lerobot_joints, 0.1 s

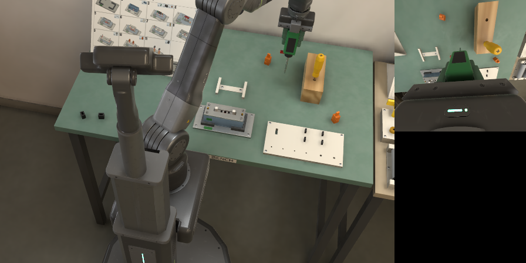R joints 28 41 62 0 78 -27, 549 -330 248, 0 -1 -100, -1 -100 1, 42. Torso joints 509. Base. Camera -758 -253 1432, 59 11 -80, 20 -98 2
{"j1.pos": 27.6, "j2.pos": 40.8, "j3.pos": 61.5, "j4.pos": -0.3, "j5.pos": 77.5, "j6.pos": -27.1, "grip.pos": 38, "t1.pos": 509.1, "forward.pos": 0.0, "left.pos": 0.0, "turn_left.pos": 0.0}

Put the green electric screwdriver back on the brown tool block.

{"j1.pos": 29.1, "j2.pos": 49.5, "j3.pos": 45.8, "j4.pos": -0.3, "j5.pos": 84.5, "j6.pos": -28.2, "grip.pos": 29, "t1.pos": 509.1, "forward.pos": -0.3, "left.pos": 0.0, "turn_left.pos": 0.0}
